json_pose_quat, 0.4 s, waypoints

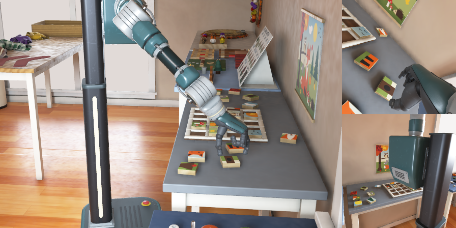R 324 -698 51, 0 0 -100, 100 -7 0, 41, tips 15 9 125, 15 85 126, 6 44 74, -10 40 66, -21 39 60. Base. Camera -55 -1941 589, 14 94 -31, 99 -15 0
{"arm": {"position": [0.324, -0.698, 0.051], "rotation": [0.001, 0.730, 0.683, -0.002], "gripper": 0.041, "thumb": [0.015, 0.009, 0.125], "index": [0.015, 0.085, 0.126], "middle": [0.006, 0.044, 0.074], "ring": [-0.010, 0.040, 0.066], "little": [-0.021, 0.039, 0.060]}, "base": [0.000, 0.000, 0.000]}

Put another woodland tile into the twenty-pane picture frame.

{"arm": {"position": [0.321, -0.697, 0.032], "rotation": [0.000, 0.733, 0.680, -0.001], "gripper": 0.040, "thumb": [0.015, 0.011, 0.125], "index": [0.015, 0.083, 0.126], "middle": [0.006, 0.044, 0.075], "little": [-0.021, 0.039, 0.059]}}
